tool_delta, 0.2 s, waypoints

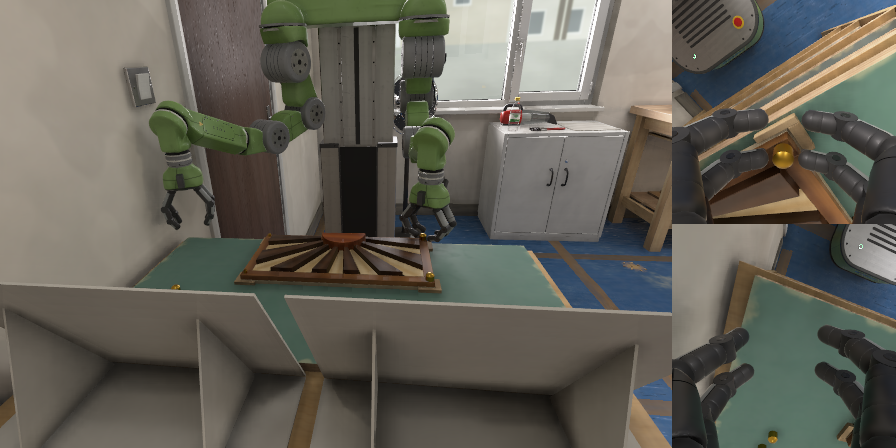R -392 378 902, 1 100 0, 97 -1 24, 58, tips 18 -37 146, 18 37 147, -18 36 146, -18 -37 147. L 214 433 862, -1 100 0, 76 0 -65, 24, tips 18 21 131, 18 -20 131, -18 -20 130, -18 20 131. Base. Camera 472, -2 41 91, 100 4 0

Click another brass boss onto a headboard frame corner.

R500500500500500500501t500500500i500500500m500500500r500500500 L500500486500500500501t500500500i500499500m500499500r500501500 B500500500
